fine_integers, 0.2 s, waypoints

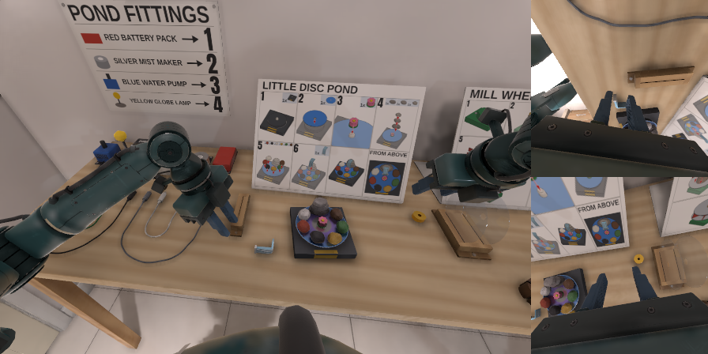R 477 -283 149, 50 3 -86, 6 -100 -1, 45. L 400 125 72, -1 -35 -94, 95 -29 10, 25. Base. Camera 113 10 467, 75 9 -66, 12 -99 0
47681,-28291,14942,-30109,-810,-8169,4485,39992,12519,7229,22976,16652,-3086,2513,0,0,0

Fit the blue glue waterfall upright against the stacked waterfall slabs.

47705,-28323,14843,-30108,-812,-8168,4485,38758,9351,5829,20435,18713,-4867,2513,40,56,0
